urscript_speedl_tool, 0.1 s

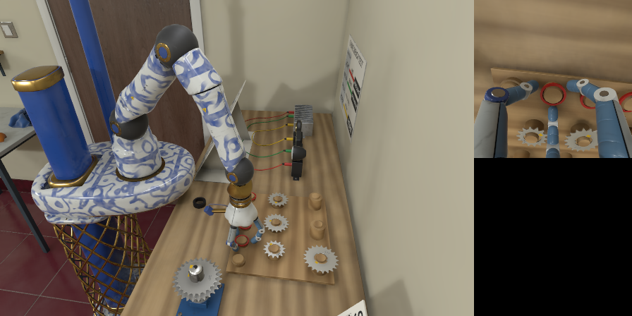R -9 706 634, 0 100 0, 53 0 85, 52, tips 0 -34 146, 29 17 147, -29 17 146. Base. Camera 1553, -2 55 84, 100 3 0

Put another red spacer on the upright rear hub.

speedl(in_tool([0.000, 0.000, 0.000, 0.00, 0.00, 0.00]), a=5)
rq_move(175)
set_thumb([0.000, 0.020, 0.000])
set_index([-0.020, -0.010, 0.000])
set_middle([0.020, -0.010, 0.000])
set_base([0.000, 0.000, 0.00])
